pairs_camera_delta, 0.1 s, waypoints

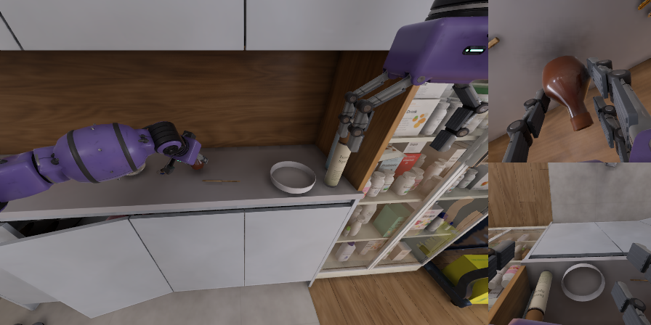R 251 -29 284, 0 83 56, -98 -10 15, 128. L -194 -18 680, 6 19 98, -94 -31 12, 57. Camera 435, 0 -83 -56

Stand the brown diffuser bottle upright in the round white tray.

R: position x=+0 y=+0 z=+0 | L: position x=+0 y=-23 z=-16 rotation rx=+0.1 ry=+0.0 rz=-0.1 grip=-10
